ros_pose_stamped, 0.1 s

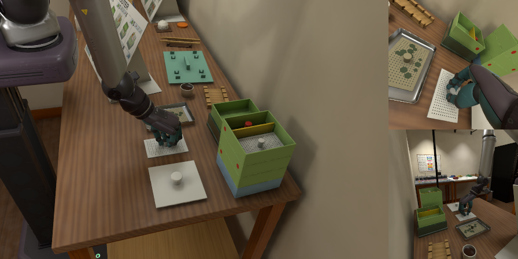R 371 -224 21, 0 0 -100, 98 -18 0, 8, tips 15 33 125, 24 55 126, 6 57 126, -10 40 66, -21 39 59. Base. Camera 247 -830 625, 24 70 -67, 96 -27 6
pose: {position: {x: 0.3711, y: -0.2239, z: 0.0212}, orientation: {x: 0.769, y: 0.639, z: 0.001, w: 0.000}}
gripper: {position: 0.0075}
thumb: {thumb_x: 0.0148, thumb_y: 0.0334, thumb_z: 0.1248}
index: {index_x: 0.0243, index_y: 0.0551, index_z: 0.1261}
middle: {middle_x: 0.0065, middle_y: 0.0568, middle_z: 0.1258}
ring: {ring_x: -0.0101, ring_y: 0.0400, ring_z: 0.0659}
little: {little_x: -0.0210, little_y: 0.0393, little_z: 0.0592}
base: {forward: 0.0000, left: 0.0000, turn_left: 0.000}

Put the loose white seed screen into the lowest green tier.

pose: {position: {x: 0.3712, y: -0.2240, z: 0.0211}, orientation: {x: 0.769, y: 0.639, z: 0.001, w: 0.000}}
gripper: {position: 0.0000}
thumb: {thumb_x: 0.0153, thumb_y: 0.0359, thumb_z: 0.1237}
index: {index_x: 0.0239, index_y: 0.0518, index_z: 0.1257}
middle: {middle_x: 0.0065, middle_y: 0.0518, middle_z: 0.1257}
ring: {ring_x: -0.0102, ring_y: 0.0402, ring_z: 0.0655}
little: {little_x: -0.0214, little_y: 0.0393, little_z: 0.0586}
